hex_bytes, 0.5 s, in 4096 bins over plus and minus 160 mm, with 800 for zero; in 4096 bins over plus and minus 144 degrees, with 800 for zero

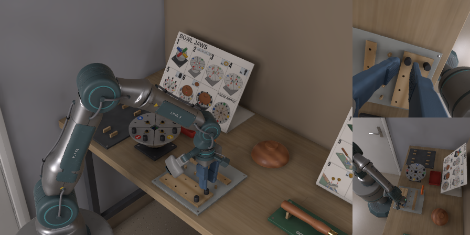R 85 1144 1191, 0 100 1, -72 1 -70, 25. Base. Camera 1202, 0 59 81, 100 1 0

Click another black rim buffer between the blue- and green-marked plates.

824811835800800800B8F800800800
